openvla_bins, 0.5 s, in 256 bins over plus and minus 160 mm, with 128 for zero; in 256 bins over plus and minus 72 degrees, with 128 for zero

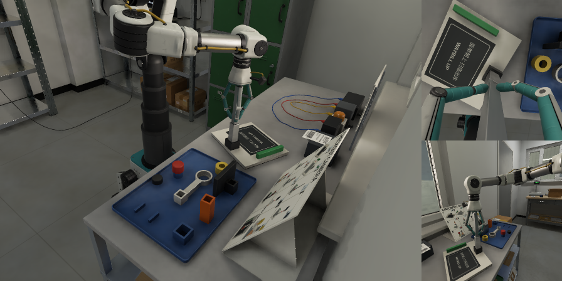R 95 -88 1043, -5 82 57, -87 24 -42, 17, tips 0 -13 199, 13 8 199, -14 8 199. Base. Camera 1407, 6 -82 -56

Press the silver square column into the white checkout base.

127 143 139 128 128 128 3 128 129 127 129 127 128 127 127 128 128 128 128
